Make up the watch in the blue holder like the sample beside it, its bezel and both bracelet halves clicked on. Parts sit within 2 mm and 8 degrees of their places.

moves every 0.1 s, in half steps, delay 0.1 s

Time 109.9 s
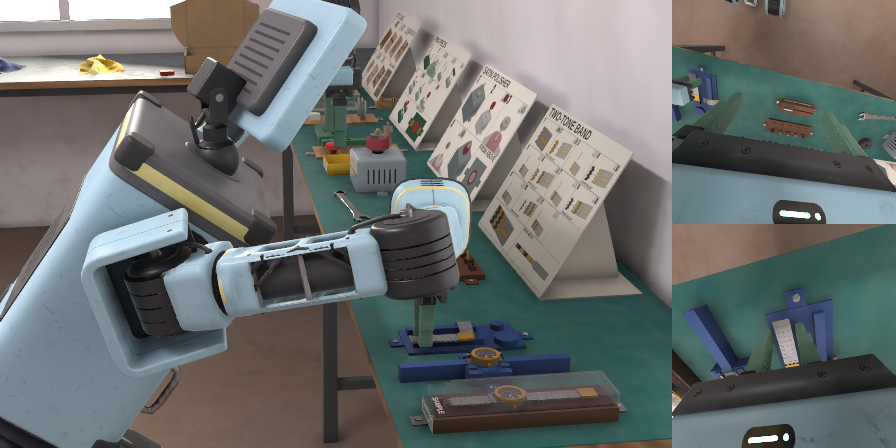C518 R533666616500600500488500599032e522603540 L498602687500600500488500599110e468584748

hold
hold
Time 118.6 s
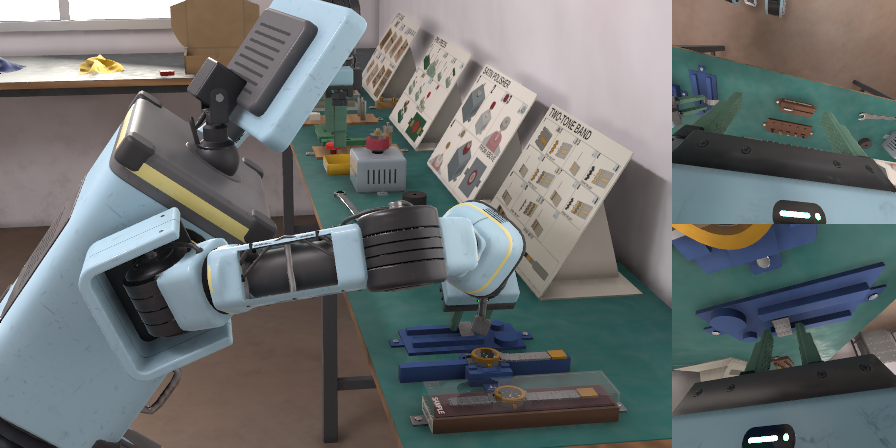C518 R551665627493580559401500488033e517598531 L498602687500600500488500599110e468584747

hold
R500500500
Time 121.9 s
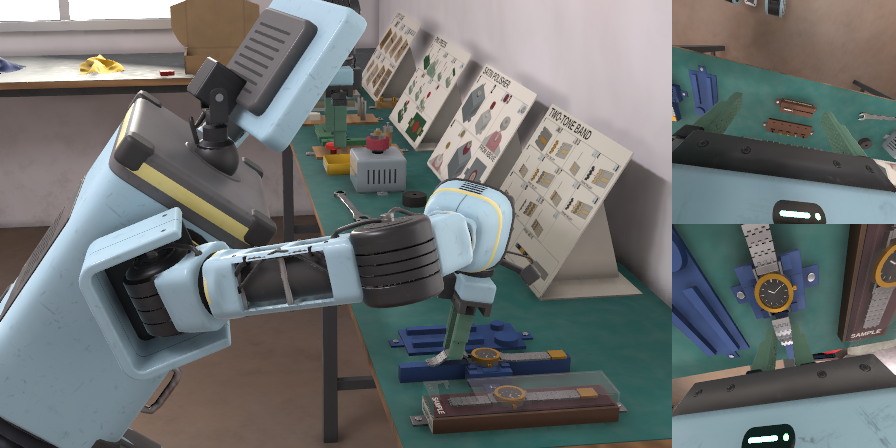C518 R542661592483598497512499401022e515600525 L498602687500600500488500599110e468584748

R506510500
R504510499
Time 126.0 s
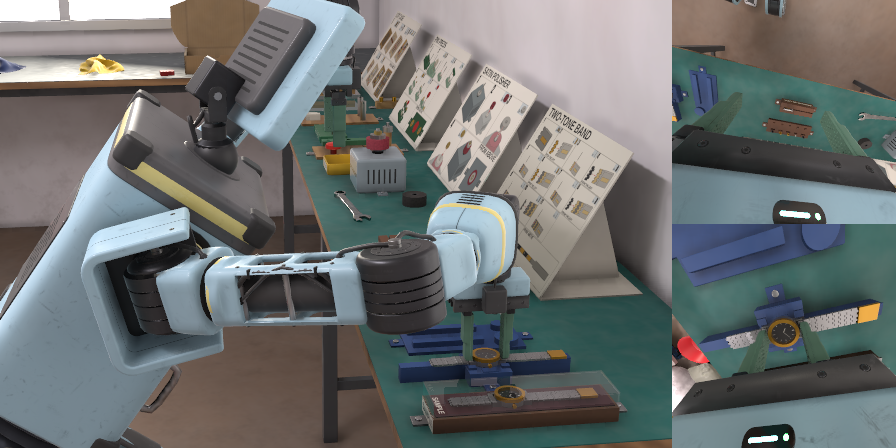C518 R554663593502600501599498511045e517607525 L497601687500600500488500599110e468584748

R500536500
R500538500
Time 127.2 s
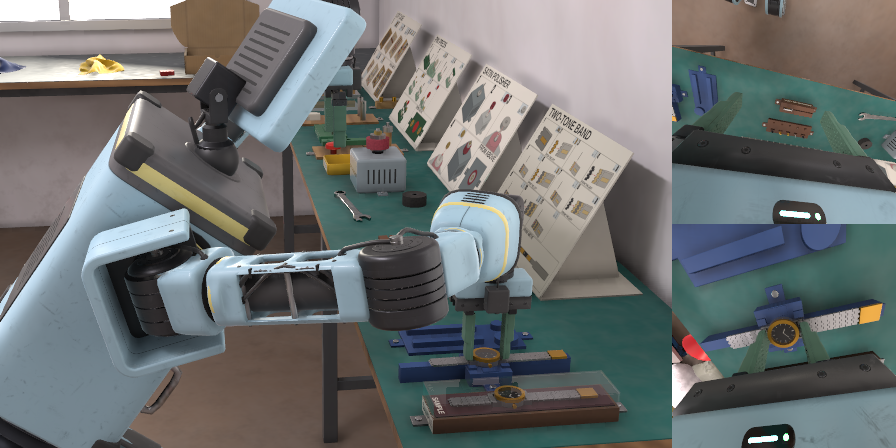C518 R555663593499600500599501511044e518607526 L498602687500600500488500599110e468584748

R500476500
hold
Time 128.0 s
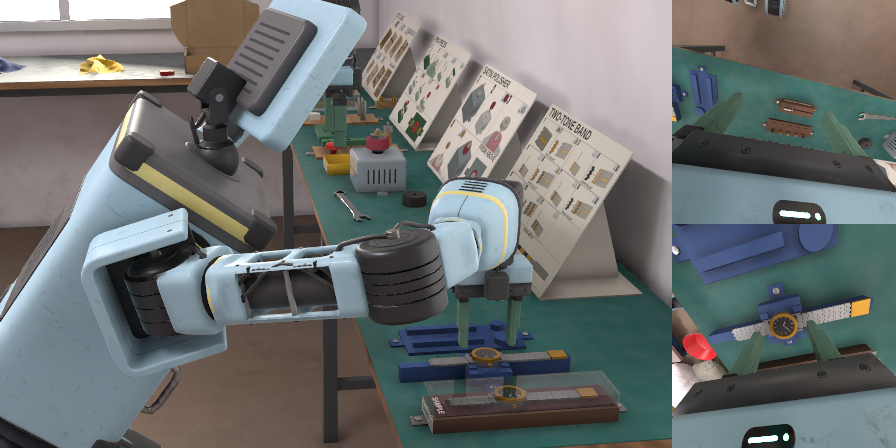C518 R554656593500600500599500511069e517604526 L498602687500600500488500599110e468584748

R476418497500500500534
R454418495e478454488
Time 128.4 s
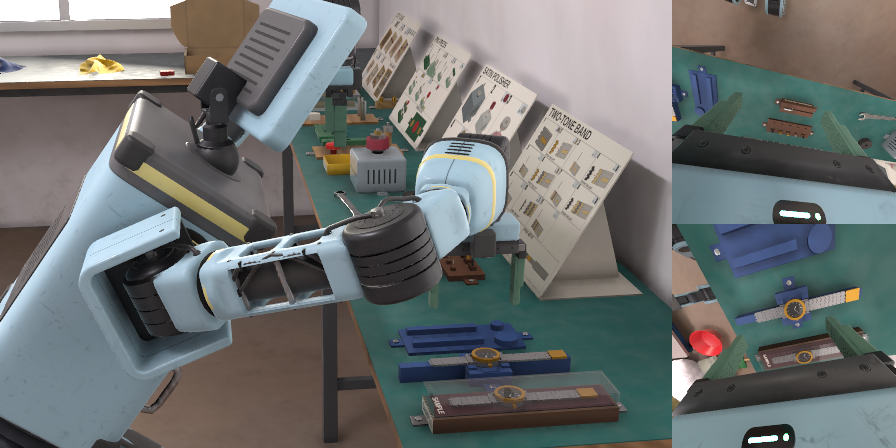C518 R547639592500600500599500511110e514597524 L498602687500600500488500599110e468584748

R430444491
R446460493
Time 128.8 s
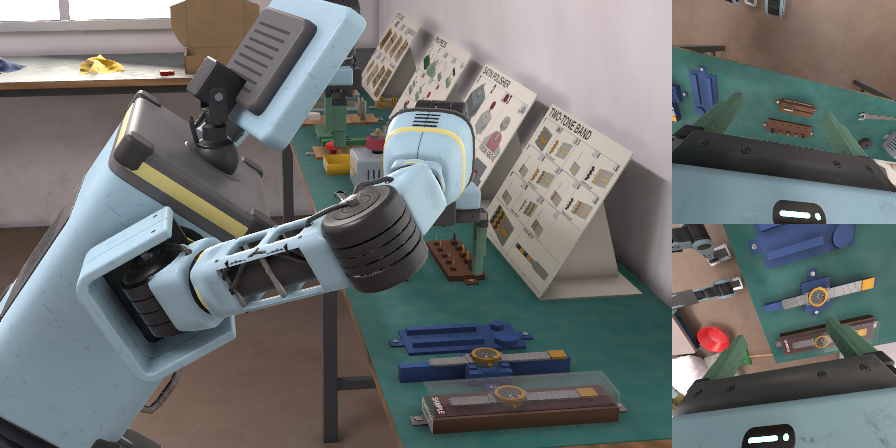C518 R533628591500600500599500511110e508590519 L498602687500600500488500599110e468584748

hold
hold
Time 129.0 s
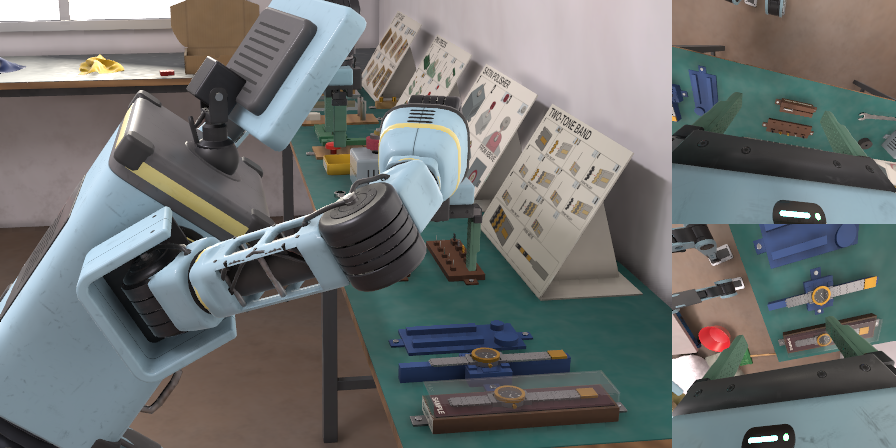C518 R532627591500600500599500511110e508590519 L498602687500600500488500599110e468584748

hold
hold
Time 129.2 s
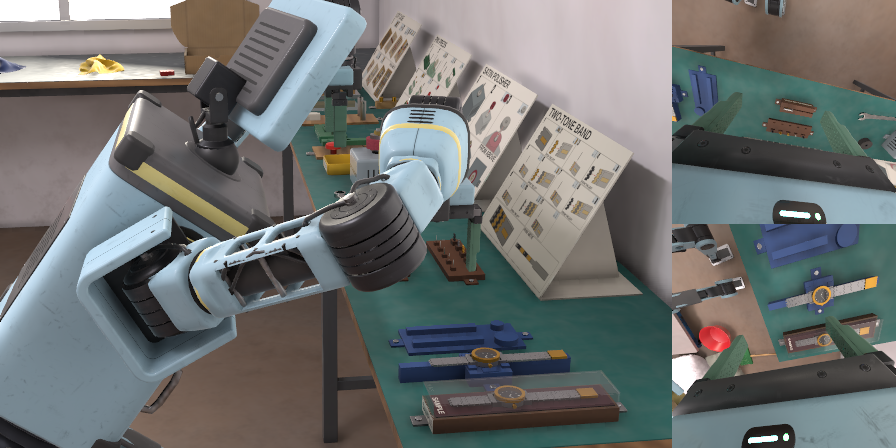C518 R532627591500600500599500511110e508590519 L498602687500600500488500599110e468584748

R500500500
hold
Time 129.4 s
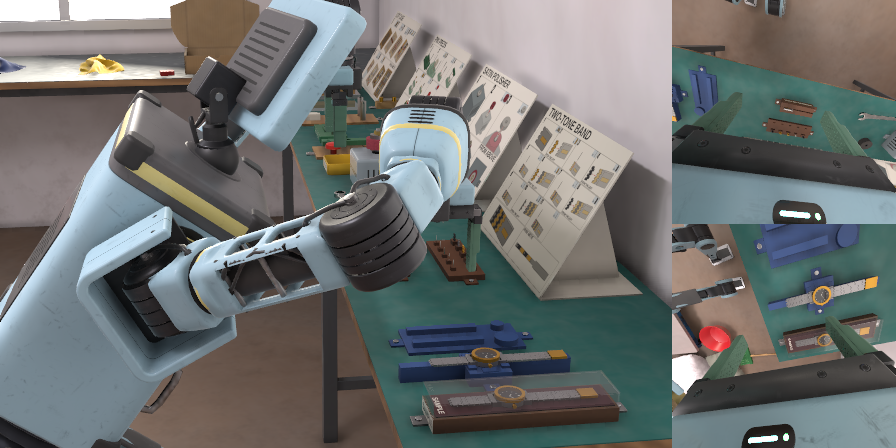C518 R532627591500600500599500511110e508590519 L498602687500600500488500599110e468584748

hold
hold
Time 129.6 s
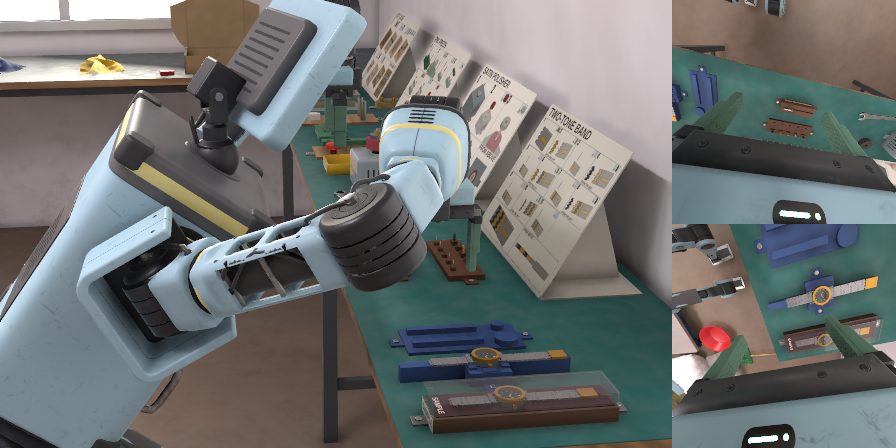C518 R532627591500600500599500511110e508590519 L498602687500600500488500599110e468584748

hold
hold
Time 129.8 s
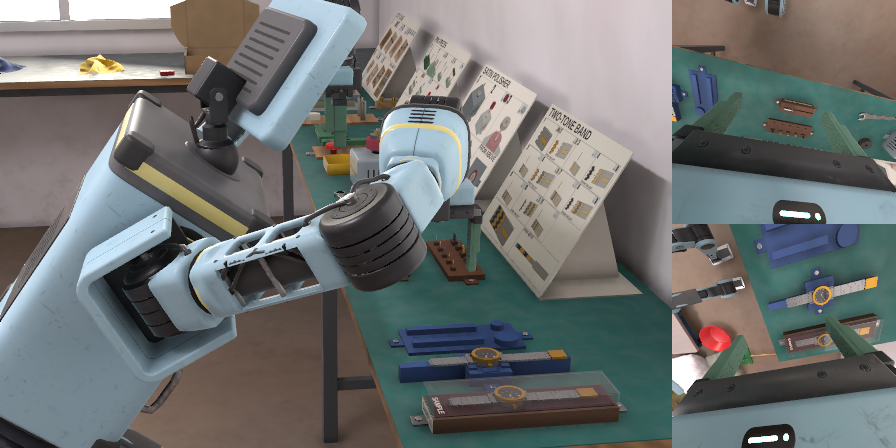C518 R532627591500600500599500511110e508590519 L498602687500600500488500599110e468584748

done
